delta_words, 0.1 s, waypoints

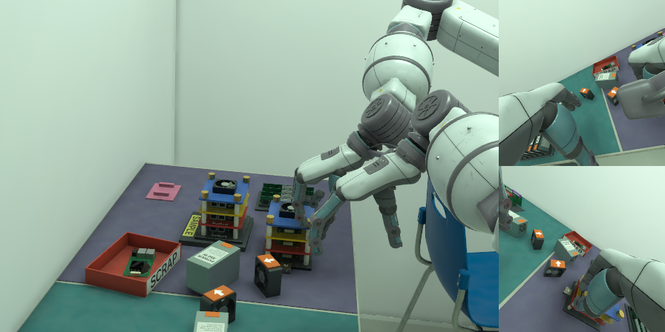R 163 575 1197, -4 100 1, -99 -5 12, 6, tips 23 40 153, 23 77 155, 9 55 93. L 214 517 1005, 0 100 0, 99 0 15, 119, tips 22 14 152, 30 -130 154, 6 -130 154. Camera 695, 2 36 93, 100 -5 0

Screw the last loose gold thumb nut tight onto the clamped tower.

R right 4 away 9 tipaway 0 close 1t499500500i500500500m500500499 L right 1 up 1 away 1 tipaway 0
